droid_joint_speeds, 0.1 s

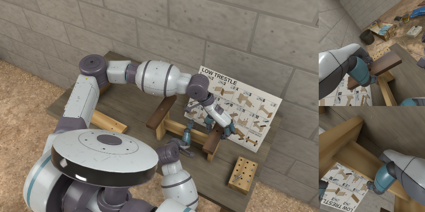R joints 40 10 -42 125 156 77 38, 675 19 99, 98 8 17, 17 2 -98, 25, tips 22 29 150, 29 81 151, 6 67 152. L joints 122 29 -92 106 100 -52 -15, 633 -123 192, 1 -1 -100, -3 100 -1, 41, tips 22 -26 153, 30 -87 154, 6 -87 154. Torso joints 408. Base. Camera -73 -300 1222, 53 36 -77, 51 -86 -4

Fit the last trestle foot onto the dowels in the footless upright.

[-0.01, 0.00, -0.01, 0.01, -0.01, 0.01, 0.00, 0.92, 0.000, 0.000, 0.000, 0.000, 0.000, 0.000, 0.000, 0.000, 0.000, 0.05, 0.01, 0.06, 0.02, 0.04, -0.06, 0.03, 0.78, 0.000, 0.000, 0.000, 0.000, 0.000, 0.000, 0.000, 0.000, 0.000, 0.001, 0.000, 0.000, 0.00]
